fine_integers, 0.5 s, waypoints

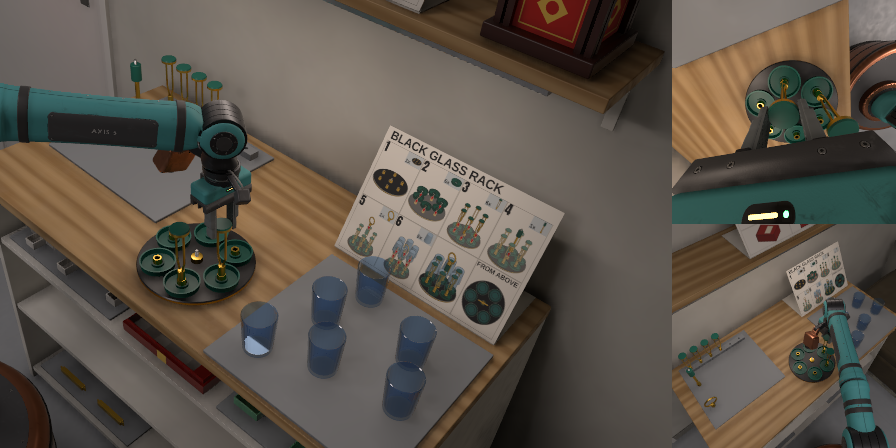R 463 -511 160, 1 -1 -100, -95 31 -1, 39. Base. Camera -449 -1083 1064, 73 27 -63, 43 -90 11
46258,-51138,16013,-18404,25445,-144,3858,0,0,0

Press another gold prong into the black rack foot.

46316,-51078,16157,-18439,25492,16,4957,0,-6,3
